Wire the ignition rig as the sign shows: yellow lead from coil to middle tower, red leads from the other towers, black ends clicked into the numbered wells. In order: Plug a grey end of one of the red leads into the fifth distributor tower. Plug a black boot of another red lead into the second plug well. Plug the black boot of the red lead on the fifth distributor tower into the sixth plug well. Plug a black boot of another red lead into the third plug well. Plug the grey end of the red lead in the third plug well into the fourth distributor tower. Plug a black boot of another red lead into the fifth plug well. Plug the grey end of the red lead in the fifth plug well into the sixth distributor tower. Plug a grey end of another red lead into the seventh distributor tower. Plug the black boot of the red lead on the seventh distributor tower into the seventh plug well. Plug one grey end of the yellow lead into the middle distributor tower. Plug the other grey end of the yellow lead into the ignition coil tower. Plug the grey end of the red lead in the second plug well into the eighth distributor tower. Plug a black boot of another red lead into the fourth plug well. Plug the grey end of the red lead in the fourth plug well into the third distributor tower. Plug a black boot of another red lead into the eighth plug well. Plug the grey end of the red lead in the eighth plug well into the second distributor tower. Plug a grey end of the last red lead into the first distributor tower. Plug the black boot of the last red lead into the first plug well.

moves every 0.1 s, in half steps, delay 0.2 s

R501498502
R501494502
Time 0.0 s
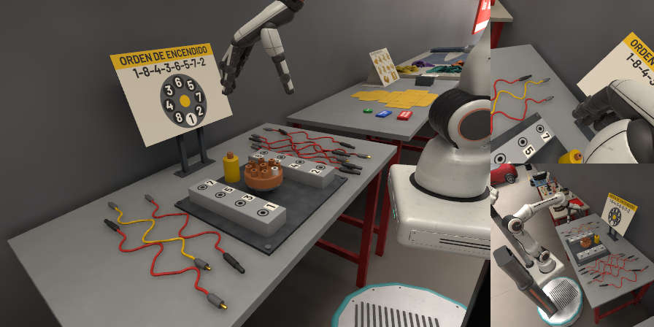C525 R504534434500600500406500533137t521485675i530648677m506649678r482650673l460647646e639468409

R501482502e500482500
R502464499e500464500
R502452499e500456500
R501450502e500458500
R501454502e500460500
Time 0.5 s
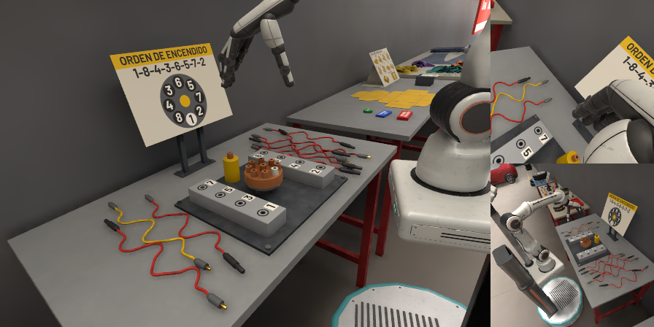C525 R504525434500600501406500533137t521485675i530648677m506649678r482650673l460647646e639461409

R501458502e500460500
R501464502e500460500
R501476502e500464500
hold
hold
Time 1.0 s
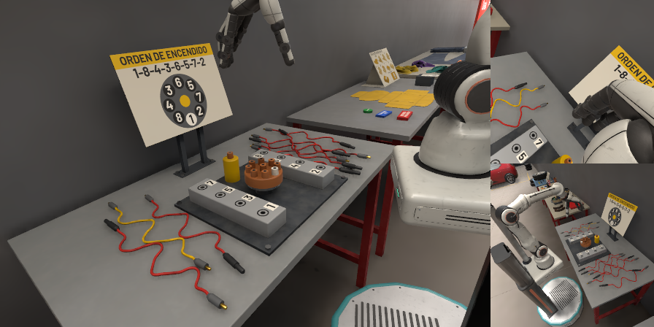C525 R504516434500600501406500533137t521485675i530648677m506649678r482650673l460647646e639451409

hold
hold
hold
B500502499
B501509494
B501521486
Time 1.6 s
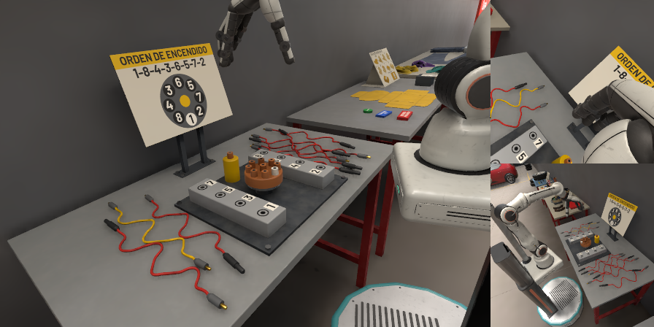C525 R504516434500600500406500533137t521485675i530648677m506649678r482650673l460647646e639450409

B502533479
B503543473
R499500496 B505550468
B506556463
B506561460
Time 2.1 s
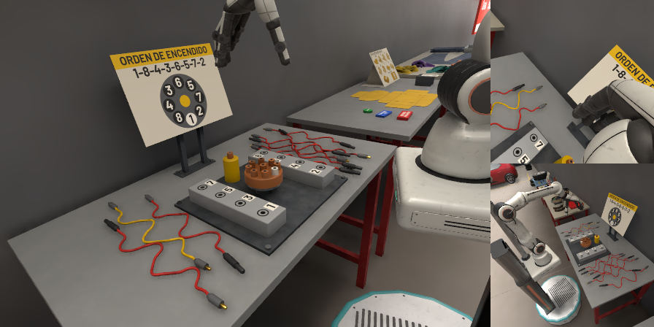C525 R500516429500600500408500540137t521484675i530648677m506649678r482650673l460647646e631450391

B506564458
B506565457
B506562459
B505559461
B505553466
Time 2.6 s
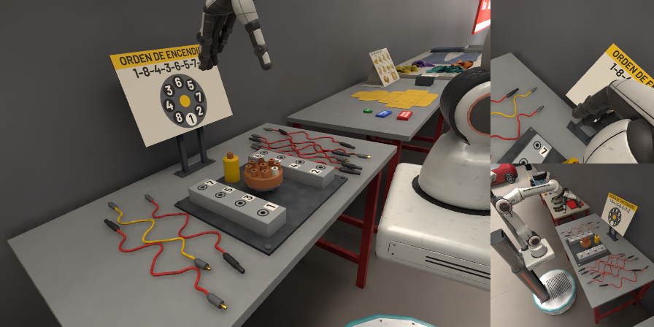C525 R489516419500600500416500554137t521484675i530648677m506649678r482650673l460647646e613450361

B504546470
B503536476
B502525483
B501515490
hold
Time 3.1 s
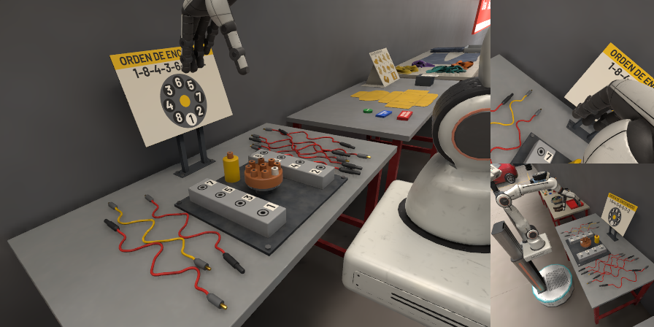C525 R480516414500600501423500563137t521484675i530648677m506649678r482650673l460647646e598450343

hold
hold
hold
hold
hold
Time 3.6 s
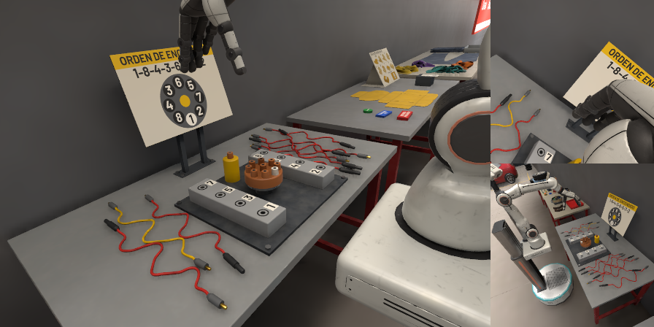C525 R479516413500600500423500564137t521484675i530648677m506649678r482650673l460647646e597450343

hold
E505500
E525502
E552504
E571506
E569506
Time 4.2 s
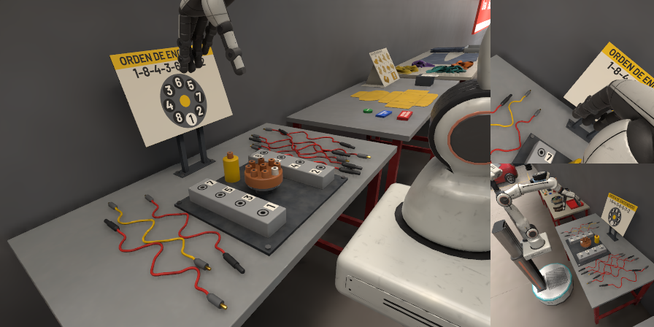C525 R479516413500600500423500564137t521484675i530648677m506649678r482650673l460647646e597450342

E547504
hold
hold
hold
hold
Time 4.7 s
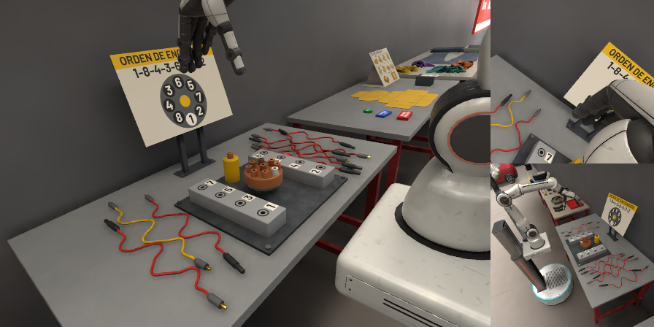C525 R479516413500600500423500564137t521484675i530648677m506649678r482650673l460647646e597450342

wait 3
Ri499500500m500491500r500498500
Ri496500500m500463493r500472500l501489505
Ri493500499m501429466r501427480l505450508
Ri493500499m503427436r503413438l510415480
Rm503456444r503443427l509424439
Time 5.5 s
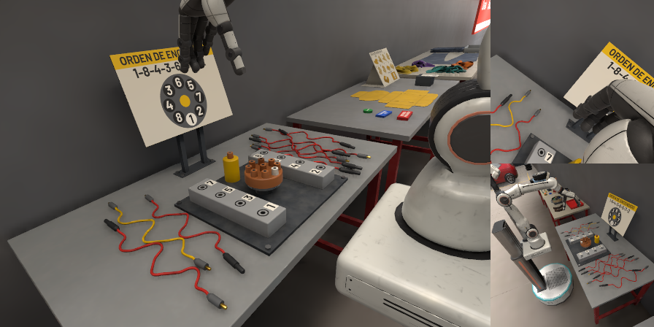C525 R479516413500600500423500564113t521485675i524648677m506589657r483593663l463612655e597450342

Rr503481451l507463438
Rm501497490r501499484l501496460
Rm500499492r500500497l500501491
Rr500500497l501500497
Rr500500497l500500498
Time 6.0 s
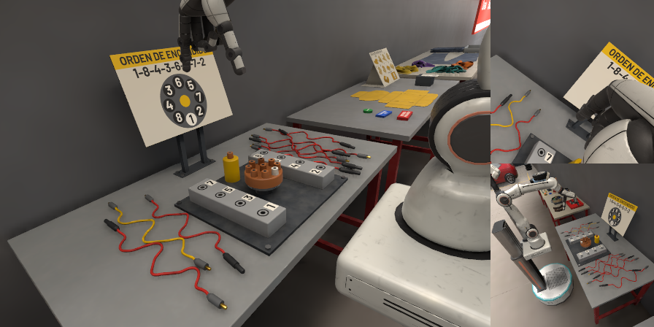C525 R479516413500600500423500564100t521484675i522648676m509562609r486556600l470555588e597450342

Rr500500497
Rr500500497
Rr500501498l500501499
Rr500501498
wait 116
B504495500
B513485500
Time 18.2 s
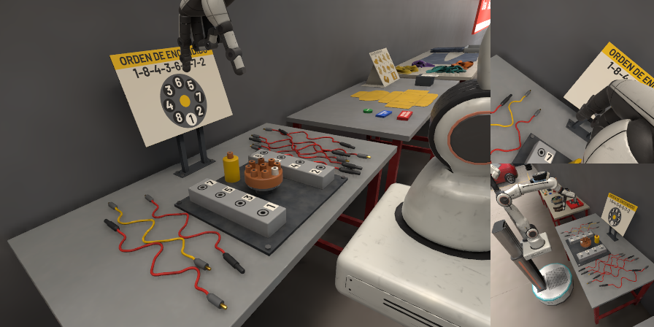C525 R479516413500600500423500564100t521484675i522648676m508562605r486557594l470556585e597450342

B523474500
B527468500
B525470500
B518479500
hold
